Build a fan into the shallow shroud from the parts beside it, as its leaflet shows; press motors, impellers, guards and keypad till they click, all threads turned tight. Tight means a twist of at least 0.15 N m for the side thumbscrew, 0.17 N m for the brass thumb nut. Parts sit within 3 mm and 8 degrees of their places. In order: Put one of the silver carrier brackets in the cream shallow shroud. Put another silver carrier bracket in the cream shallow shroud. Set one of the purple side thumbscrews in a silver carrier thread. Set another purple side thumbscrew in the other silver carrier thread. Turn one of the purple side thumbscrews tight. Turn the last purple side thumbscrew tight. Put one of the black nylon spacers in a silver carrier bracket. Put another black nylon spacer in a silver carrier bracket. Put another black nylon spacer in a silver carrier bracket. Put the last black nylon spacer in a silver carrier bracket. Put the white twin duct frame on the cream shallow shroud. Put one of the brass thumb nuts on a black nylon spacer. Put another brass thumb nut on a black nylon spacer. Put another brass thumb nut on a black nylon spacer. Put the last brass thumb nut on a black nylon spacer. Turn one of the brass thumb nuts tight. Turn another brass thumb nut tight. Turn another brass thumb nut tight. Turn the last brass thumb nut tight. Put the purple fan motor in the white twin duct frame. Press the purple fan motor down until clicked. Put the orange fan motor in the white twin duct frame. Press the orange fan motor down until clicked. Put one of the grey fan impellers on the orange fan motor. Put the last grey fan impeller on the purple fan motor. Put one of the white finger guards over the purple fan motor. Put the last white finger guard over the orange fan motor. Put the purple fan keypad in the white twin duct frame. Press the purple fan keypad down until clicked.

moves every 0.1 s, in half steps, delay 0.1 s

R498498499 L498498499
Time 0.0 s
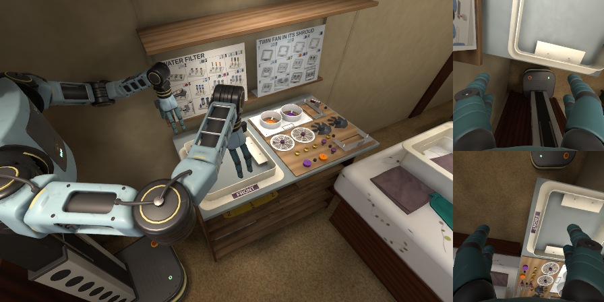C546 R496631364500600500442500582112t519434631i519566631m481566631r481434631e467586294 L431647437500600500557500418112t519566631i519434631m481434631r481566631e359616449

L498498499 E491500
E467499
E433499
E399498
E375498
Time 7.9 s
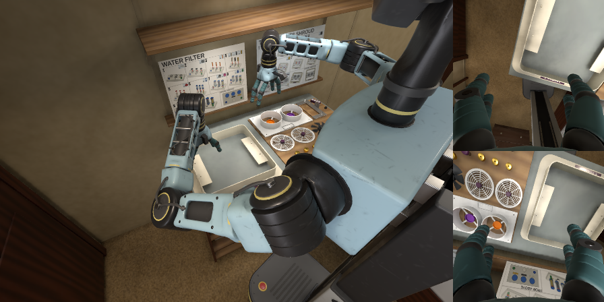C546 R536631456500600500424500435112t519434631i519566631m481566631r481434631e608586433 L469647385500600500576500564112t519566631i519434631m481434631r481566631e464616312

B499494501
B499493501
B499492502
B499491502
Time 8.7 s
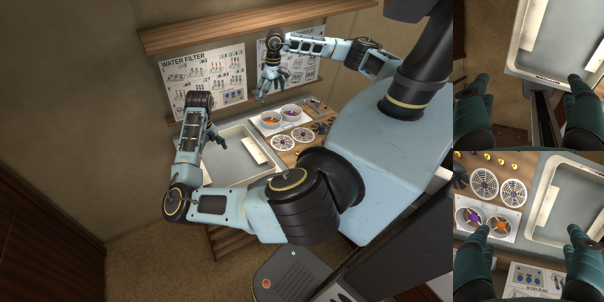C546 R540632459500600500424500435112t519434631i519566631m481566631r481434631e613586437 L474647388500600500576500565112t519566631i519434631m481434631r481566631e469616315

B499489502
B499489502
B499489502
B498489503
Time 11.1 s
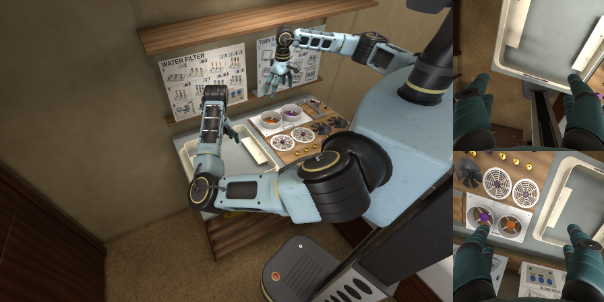C546 R551632468500600500426500433112t519434631i519566631m481566631r481434631e624586448 L487647395500600500574500567112t519566631i519434631m481434631r481566631e484616322

B499495501
B499495501
B500495501
B500495501
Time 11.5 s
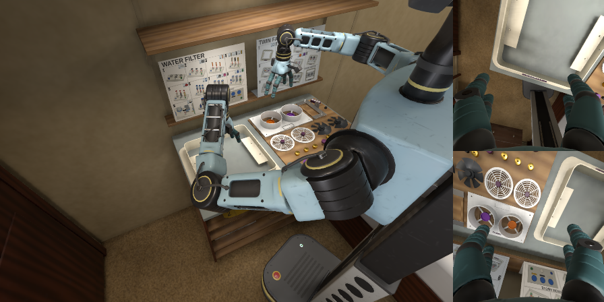C546 R552632469500600500426500433112t519434631i519566631m481566631r481434631e626586449 L488647395500600500574500567112t519566631i519434631m481434631r481566631e485616323

B499496500
B499497500
B500498500
hold
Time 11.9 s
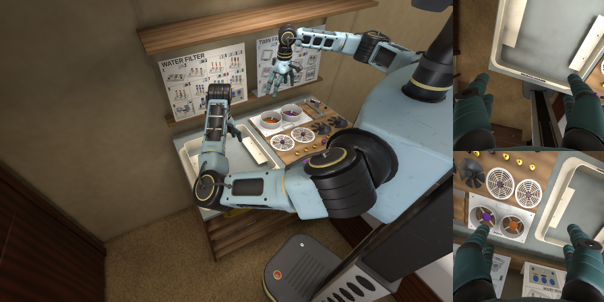C546 R553632470500600500426500433112t519434631i519566631m481566631r481434631e627586450 L489647396500600500574500567112t519566631i519434631m481434631r481566631e487616323

hold
hold
B501505499
B502511498
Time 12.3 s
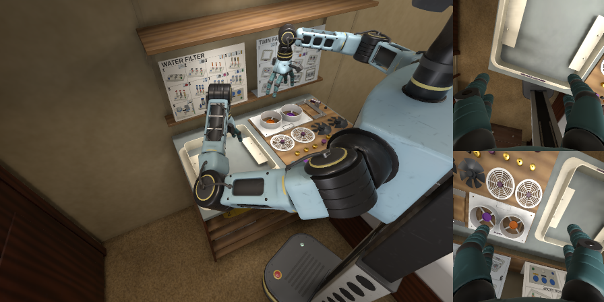C546 R553632470500600500426500432112t519434631i519566631m481566631r481434631e626586450 L489647396500600500574500567112t519566631i519434631m481434631r481566631e487616323

B502510498
hold
hold
R510500500
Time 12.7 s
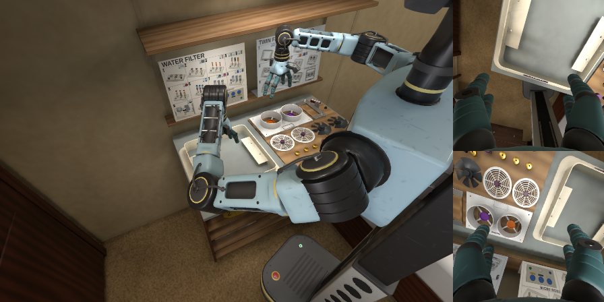C546 R550631468501600500426501433112t519434631i519566631m481566631r481434631e624586449 L486648395501600500574500567112t519566631i519434631m481434631r481566631e484616323

hold
hold
hold
hold
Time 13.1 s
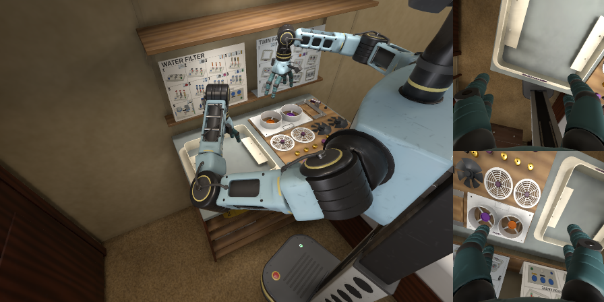C546 R552632469500600500426500433112t519434631i519566631m481566631r481434631e625586449 L487647395500600499574500567112t519566631i519434631m481434631r481566631e484616322

hold
R501498498
hold
hold
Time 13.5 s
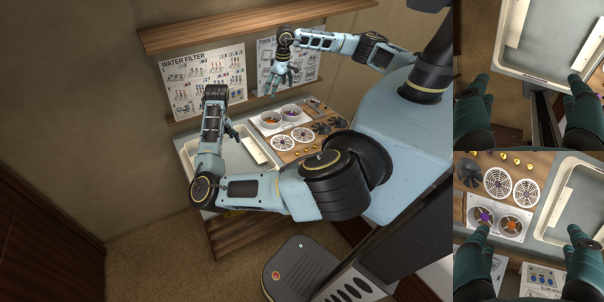C546 R551632468500600500426500433112t519434631i519566631m481566631r481434631e625586449 L487647395500600500574500567112t519566631i519434631m481434631r481566631e484616322

hold
hold
hold
E507500
E528500
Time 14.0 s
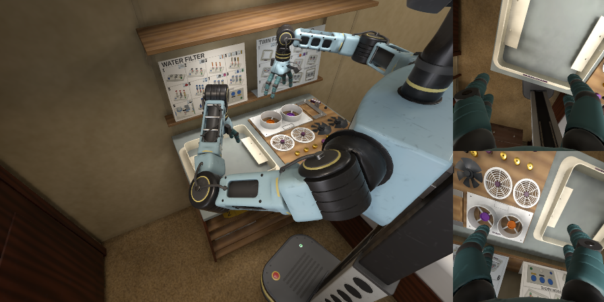C546 R551632468500600500426500433112t519434631i519566631m481566631r481434631e625586449 L487647395500600500574500567112t519566631i519434631m481434631r481566631e484616322

E560501
E594502
E620503
E630503
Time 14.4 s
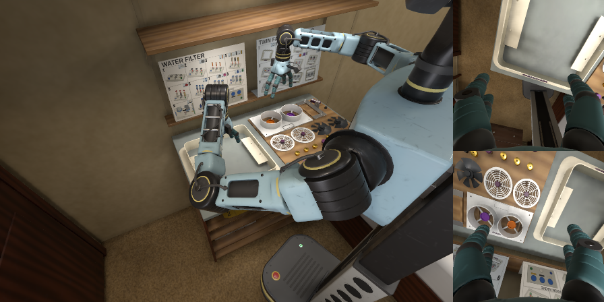C546 R551632468500600500426500433112t519434631i519566631m481566631r481434631e625586449 L487647395500600500574500567112t519566631i519434631m481434631r481566631e484616322

E624503
E600502
E565501
hold
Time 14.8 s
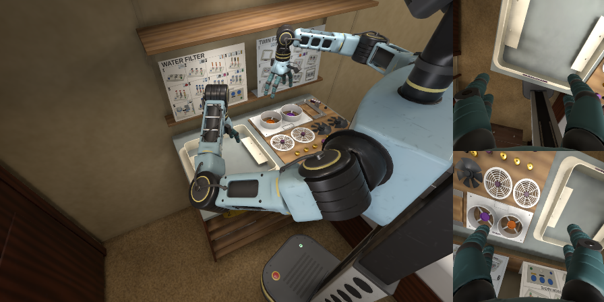C546 R551632468500600500426500433112t519434631i519566631m481566631r481434631e625586449 L487647395500600500574500567112t519566631i519434631m481434631r481566631e484616322

hold
hold
hold
hold
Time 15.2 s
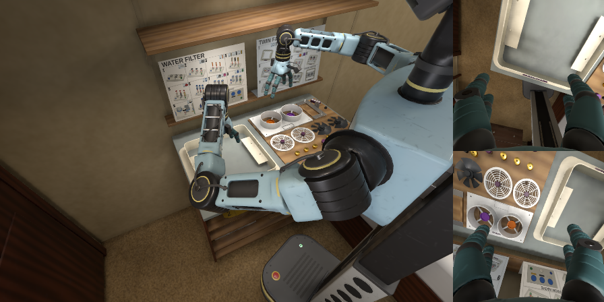C546 R551632468500600500426500433112t519434631i519566631m481566631r481434631e625586449 L487647395500600500574500567112t519566631i519434631m481434631r481566631e484616322

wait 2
L498500499502502501500
L493500507506508506500
L483500518510518514500
L472498532515530524500
L461494544518544534500e486476500
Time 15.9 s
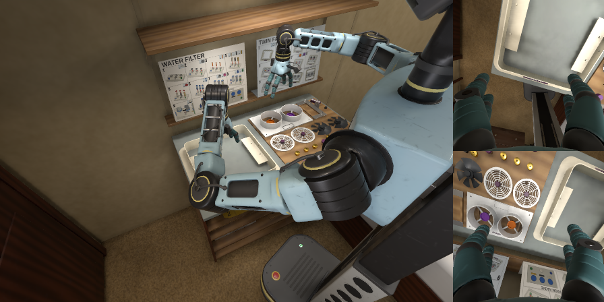C546 R551632468500600500426500433112t519434631i519566631m481566631r481434631e625586449 L486648397497600502577501564112t519566631i519434631m481434631r481566631e484616322

L449490555523558544500e481468497
L439482567525572557500e476460493
L430472576523588570500e475458491
L427460581517602586500e474454488
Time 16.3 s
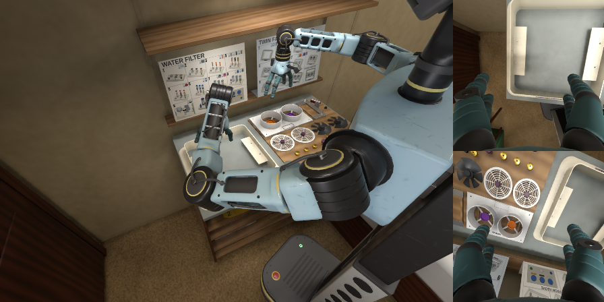C546 R551632468500600500426500433112t519434631i519566631m481566631r481434631e625586449 L477646406477596517591515539112t519566631i519434631m481434631r481566631e481611322

L429446585509616602500e474450485
L437434585501628618500e473446480
L451426581490636635500e473444472
L471428569477642650500e473438465
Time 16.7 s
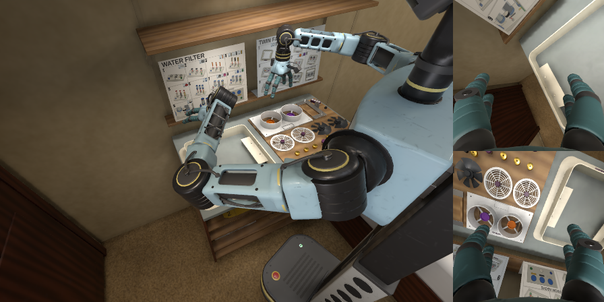C546 R551632468500600500426500433112t519434631i519566631m481566631r481434631e625586449 L464638421450573547577562484112t519566631i519434631m481434631r481566631e477603320

L493438551466646667500e474436456
L517462525456648682500e477436448
L540498493450650692500e480436443
L556538455446652694500
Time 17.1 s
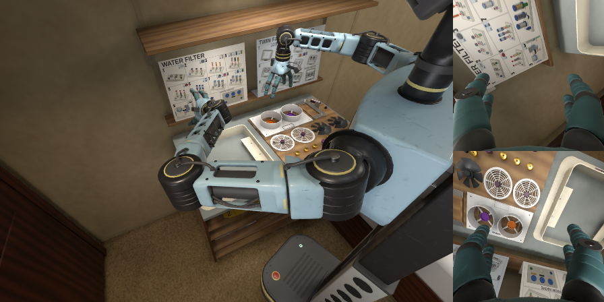C546 R551632468500600500426500433112t519434631i519566631m481566631r481434631e625586449 L461627433454537581468578446112t519566631i519434631m481434631r481566631e473592313

L553562420447652685500
L532558397453644661500
L496532387457630627500
L460504380456608596500
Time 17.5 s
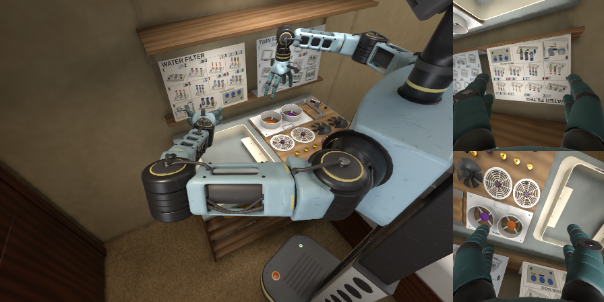C546 R551632468500600500426500433112t519434631i519566631m481566631r481434631e625586449 L470633424497537593401483503112t519566631i519434631m481434631r481566631e470582302

L431484368451590573500
L415476353448574561500
L406474334442562551500
L403472323438552543500
